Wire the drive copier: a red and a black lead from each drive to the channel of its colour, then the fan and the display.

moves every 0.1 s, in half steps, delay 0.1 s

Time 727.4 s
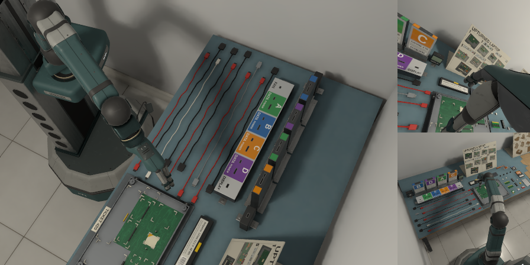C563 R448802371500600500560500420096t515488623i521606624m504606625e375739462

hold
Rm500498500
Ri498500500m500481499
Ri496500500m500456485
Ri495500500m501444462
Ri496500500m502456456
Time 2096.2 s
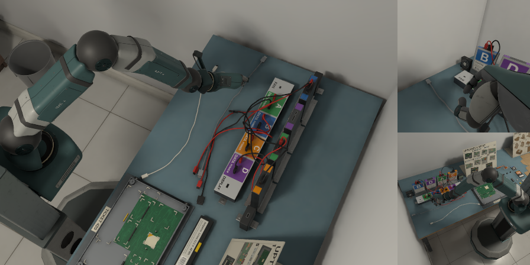C563 R505830464511585552599497484002t518537606i517565608m506544574e422718416

hold
R503502500500500500500t500501500
R498500504
Rt500499500
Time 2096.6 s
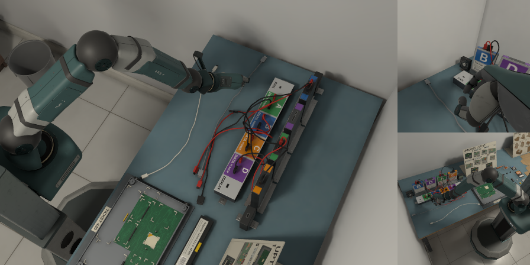C563 R506830463512585552599497483001t518539606i517566608m506544574e422718416

hold
hold
Rt500501500
Rt500501500
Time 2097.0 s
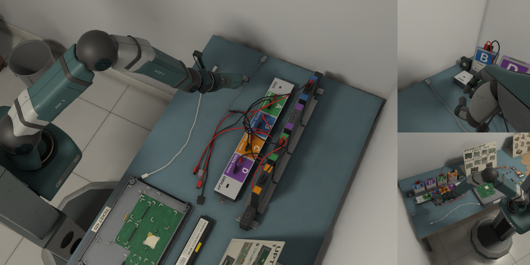C563 R505830464512585552599497483001t518538606i517566608m506544574e422718416

hold
hold
Rt500495500
Rt500498499i500498499m500500499
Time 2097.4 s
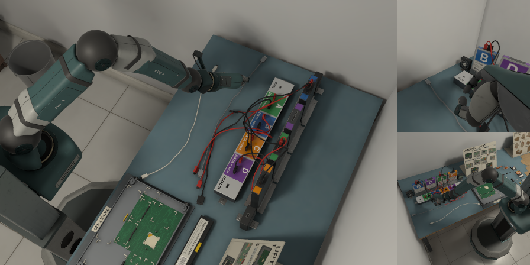C563 R505830464512585552599497483001t518539606i517566608m506544574e422718416

Rt500501497i501495498m500500497
Rt500504497i501494498
Rm500500497
Rt500500502i500497502m500500502
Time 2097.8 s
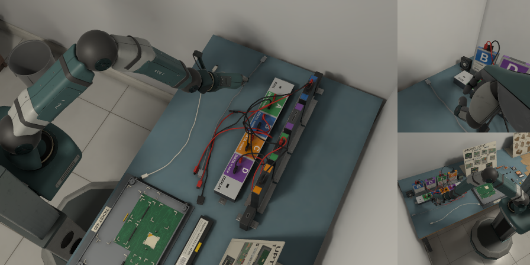C563 R505830464512585552599497483000t518539604i518561606m506544572e422718416

Rt500498503i500498502
Ri500497502
Rt500501501i501495500
Rt500503500i501495500
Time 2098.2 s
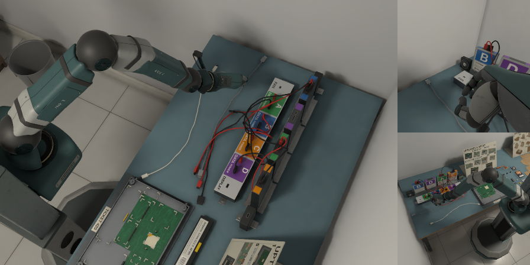C563 R505830464512585552599497483000t518538607i518558608m507544574e422718416

Rt500504500i501495500
Rt500504500i500496500
Rt500500499i500498499
Rt500503498i500496498m500500498
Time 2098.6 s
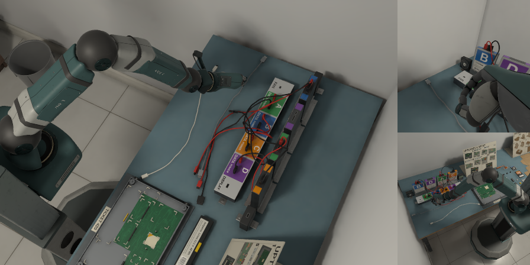C563 R505830464512585552599497483000t518541607i519553608m506544574e422718416

R495498497t500501498i500498498
R475484485494496499500t500496501i500504500
R458474470486490499500t499488502i498513500m500500501
R464482462479486499500t499484501i498518500m500500502
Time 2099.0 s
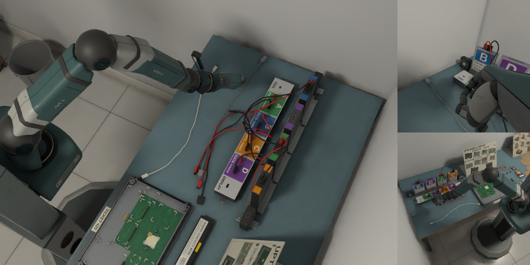C563 R502828461511586550599496486000t518539606i519554607m507544572e419713414

R481500464474482500500t499485500i498515500
R492510465472480500500
R495510463472478500500t500496499
R494508461473478499500
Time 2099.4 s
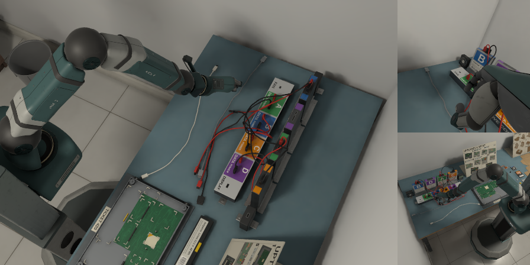C563 R498828453506594534600494500019t516523607i517571608m507544574e418710411

R494508461473478499500
R495510463474480500500
R496506467478482502500
R496504480
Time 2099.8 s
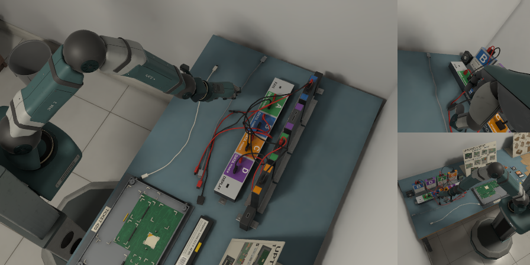C563 R496830444502599516599495516020t517523606i517572608m507544574e418709408

R499502493496496501500
hold
hold
R500496487508514504500
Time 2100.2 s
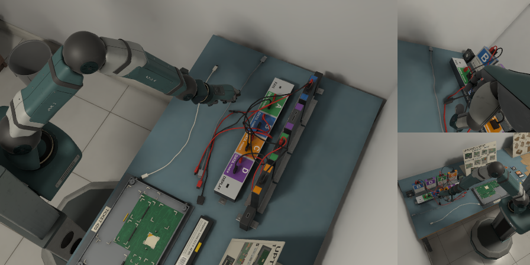C563 R496830442501599512598496520020t517523606i517572608m507544574e418709408

R497494474516526507500
R496492470519532508500
R496492470520532509500
R496494470520532509500
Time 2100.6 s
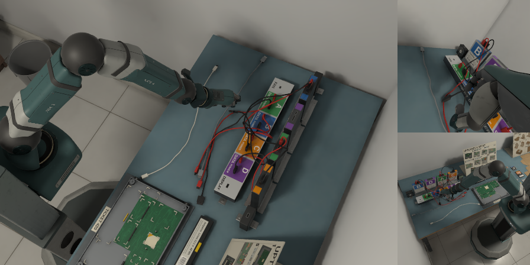C563 R495829438500597523600500501020t517523606i517572608m507544574e417707405

R496494470519532508500
R496494470519532508500
R498492468519532508500
R496494467518532509500
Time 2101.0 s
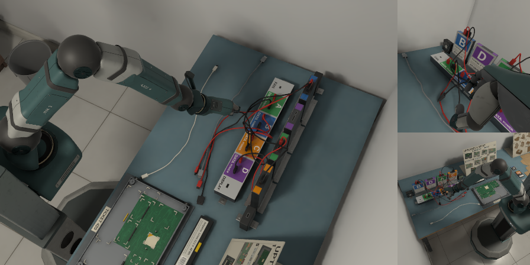C563 R495827432502593537597507478020t517523606i517572608m507544574e416705402

R496494470519532508500
R496494470519532508500
R496494467519532508500
R496492467519532508500
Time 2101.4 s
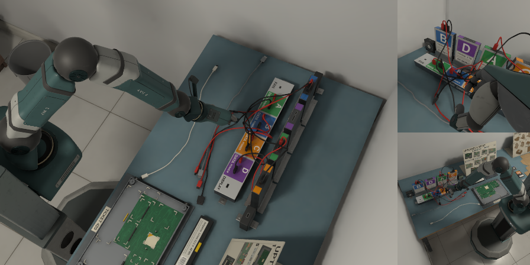C563 R494826426507587549589517457020t517523606i517572608m507544574e415704399

R493494467518534506500
R493494467518534506500
R493492467518532506500
R493494467518532506500
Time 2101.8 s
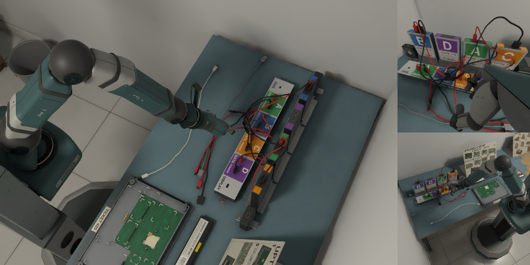C563 R493824420516580558575529440020t517523606i517572608m507544574e413702396

R495494468517530505500
R496496480510520502500
hold
hold
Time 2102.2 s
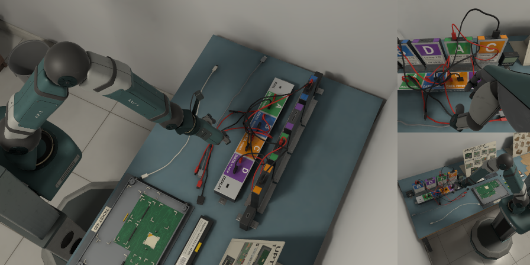C563 R492823415525574562562537431020t517523606i517572608m507544574e412701394

R502500499500500500500
R500500503498498501500
R493502529495488507500t500503499i500497499m500500499
R484502557489476512500t500501500i500499500m500500501
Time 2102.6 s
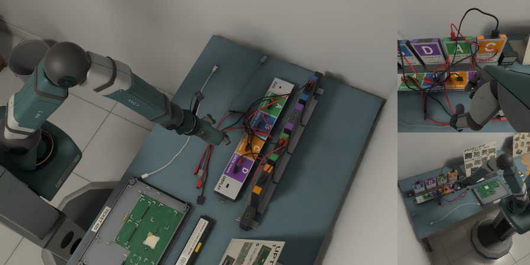C563 R492823417521576562564537433019t517523606i517571607m507544574e412701395

R479502569487470513500t500504499i500496499m500500499
R477500570487468516500t500500501i500500501m500500501
R473498568487468516500
R473496568489468514500
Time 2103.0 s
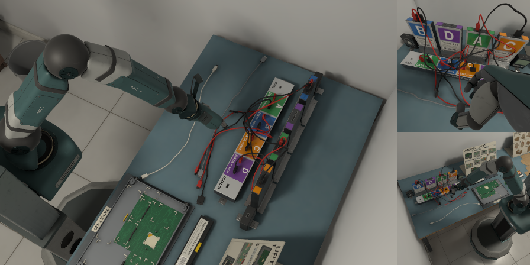C563 R486824431499583556574539445016t517525606i517569608m507544574e411701401

R472496567487470513500t500499500i500501500
R474496563487468513500
R484498557487468513500
R495500551487470513500
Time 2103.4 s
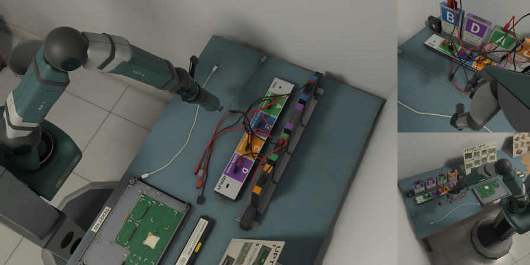C563 R480823443479586546581542460018t517524606i517570608m507544574e410702406

R507506543487470513500
R518510537487468513500
R530514530487468513500
R540518521487468513500
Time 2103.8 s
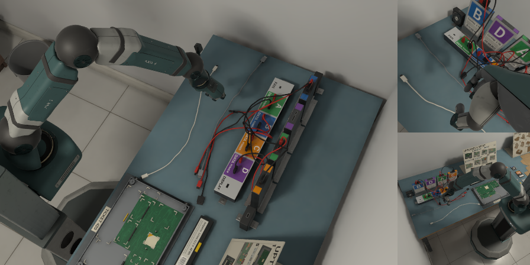C563 R483825450461587530585547474018t517524606i517570608m507544574e416709412

R549524512489468512500
R553528505489468512500
R553530498490468513500
R551534492492468512500
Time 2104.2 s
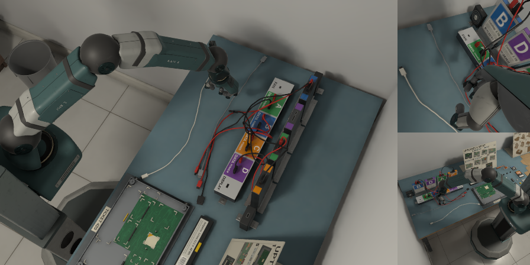C563 R493831451447584511584554491018t517524606i517570608m507544574e427724415

R548536489492468512500
R544538485493470513500
R539544481494472512500
R535550479496476511500
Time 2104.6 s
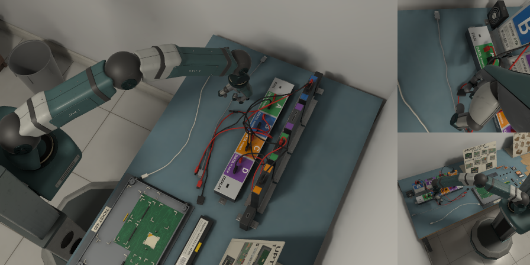C563 R502839447438579494578562506018t517524606i517570608m507544574e435746416

R527550483498484507500
R520544489
R512524496
hold
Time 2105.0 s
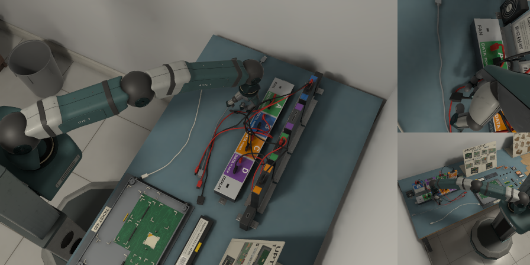C563 R506848444436576489576565511018t517524606i517570608m507544574e438763415

hold
hold
hold
R500520500498498501500
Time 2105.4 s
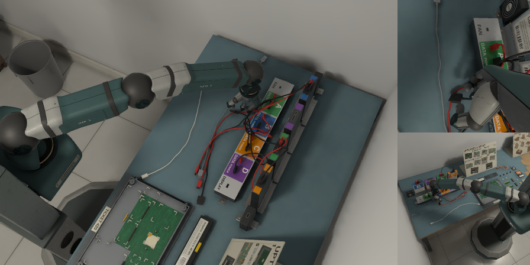C563 R507848444437577489576564511018t517524606i517570608m507544574e438763415

R499536498498494504500
R493536498
R485524497
R483518495t501505500i501496501
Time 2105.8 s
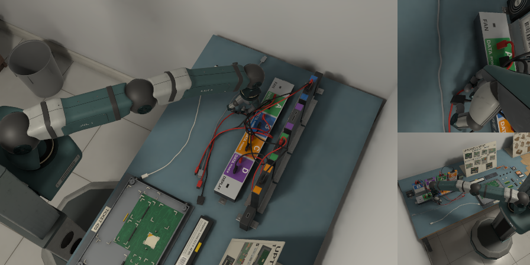C563 R506853444436576488575565513017t517524606i517568607m507544574e438768415

R487516497
Ri500497501
Rt500503500i500497501
Rt499497500i500497501
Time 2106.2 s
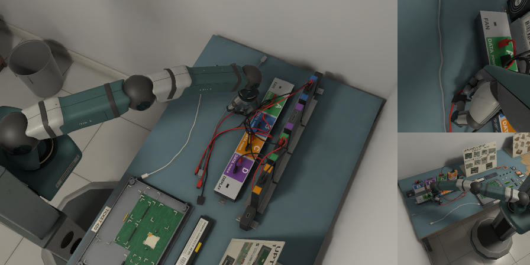C563 R506853444437577488576564513010t518528607i518563607m507544574e438766415

Rt500500499i500499500m500500499
Rt501505498i501496499m500500497
Rt501509497i501495498
Rm500500497
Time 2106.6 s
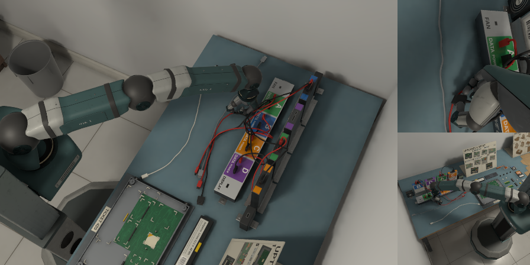C563 R505853444437577488575564513010t518528607i518561607m507544572e438766415

Rt500509496i501493498m500500497
Rm500500497
Rm500500497
hold
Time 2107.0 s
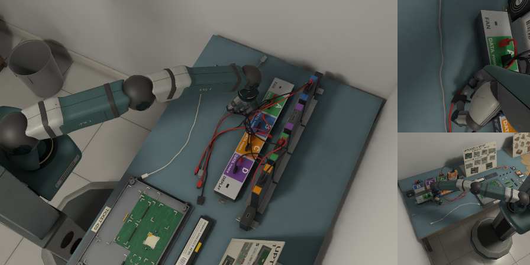C563 R505853444437576488575564513009t518528608i518562608m507544569e438766415

Ri501492497m500500497
hold
hold
R488502504500500503500t500509495m500500497
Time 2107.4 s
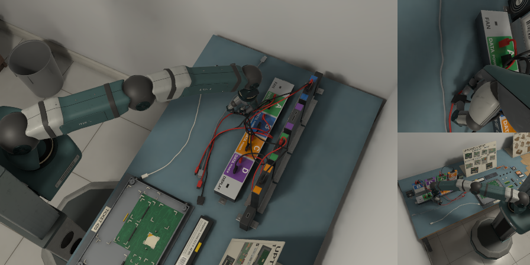C563 R505853444437576488575564513009t518528608i518561608m507544566e438766415

R484500513500502500500
R494512521502508490500
R505526525508514481500m500501499
R511540527511518476500
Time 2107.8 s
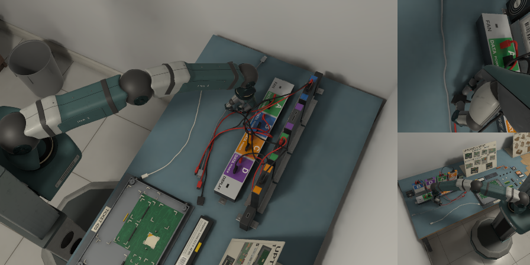C563 R505854447442581493581558511009t518527609i518560608m507544563e437758416

R513552528513520474500
R510558528514520476500t500513493
R504558527514520479500
R497556528515518477500t501514492i498507511
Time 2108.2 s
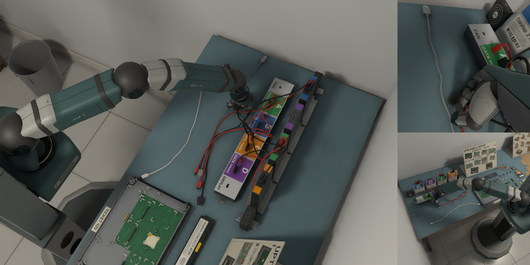C563 R509858452461592510592539503006t515526610i521548597m507545563e436750417

R497564528516518479500
R491568520518518480500t502508496i498507508
R507510502498498504500t501505497i498508509m500500502
hold
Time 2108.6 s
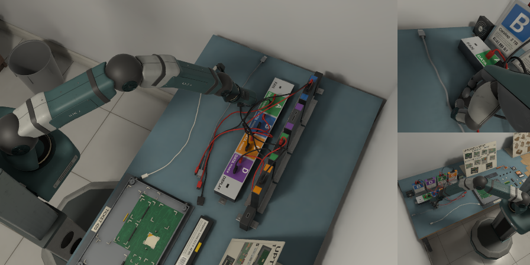C563 R511857457474594520596527498001t520532607i520551600m507545563e434745418

Rm500499503
R492516496t499503497i499504505
R493518498t499506497i499501504
R494516499
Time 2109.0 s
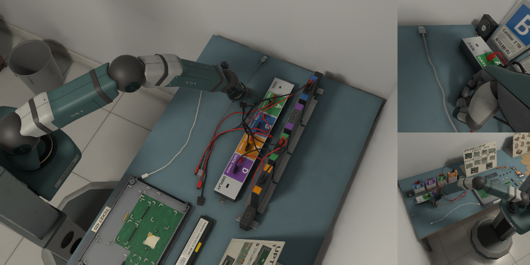C563 R512857456472594518596529500000t518535605i520552602m507544566e435746417

Rt500504499i499501504m500501499
R493506501t500502500i499502504
R492492499t499496501i498508504m500500502
R491474495t499491502i497516505m499501504
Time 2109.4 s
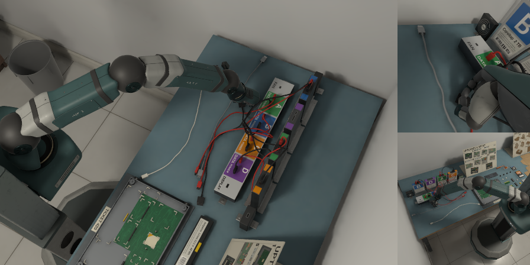C563 R512857456471594518595530499000t518537604i519553604m507545566e435745417

R488454489500500500500t499487503i497517503m499499507
R485448484t499489503
R485456484t499494501m500499504
R490470488i500502500m500500503
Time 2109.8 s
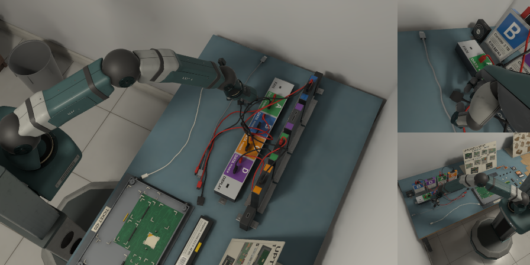C563 R509847453471594517596530499016t517525607i517569608m506544572e432735415

R495484494t500499499
hold
R500500500
R500502500500500500500
R500504500502498493500t500502500i500499500
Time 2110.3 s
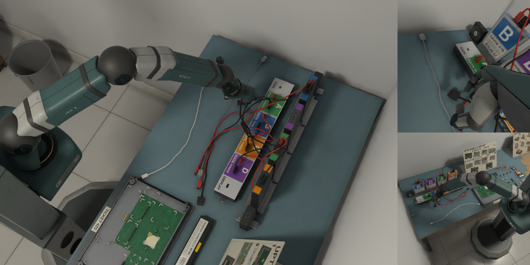C563 R508845452471594517595530499018t517524606i517570608m506544574e431733415

R500510497506496479500t500504499i500496499m500500498
R500516497508494468500t500502500i500498500m500500499
R499518496509492464500t500499500i500500501m501500500
R499518498508492462500t500498500i500501500m500500501
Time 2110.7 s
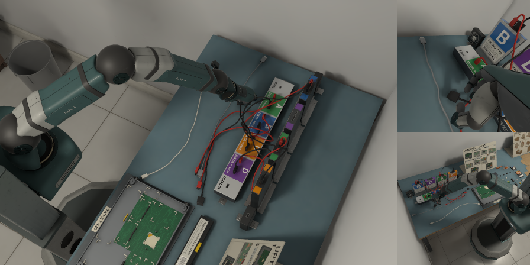C563 R509848452486597521599514504014t517526606i517568607m506544573e430730414

R497518497508492462500i500501500
R497518497508494462500
R500518497508494462500
R503522500508496468500
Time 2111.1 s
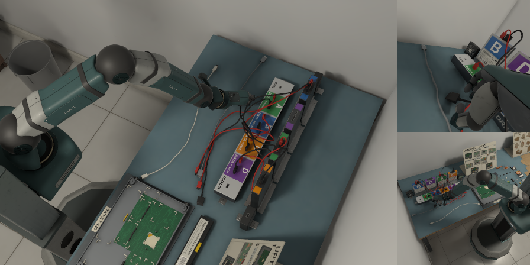C563 R510851452511596526599486509016t517525606i517569608m506544574e431733414

R505532506505498481500
R506530508502498490500
R504516505
R501506502t500501500
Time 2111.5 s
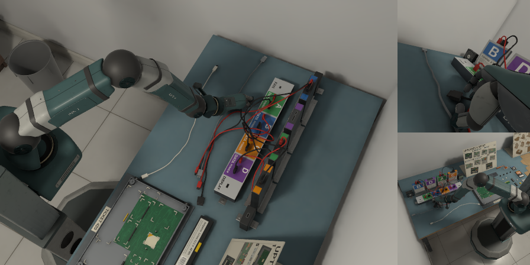C563 R511856452523593529596473510017t517524606i517569608m506544574e433738416

hold
hold
Rt501501500
R503508497501502504500t502499500i500501500
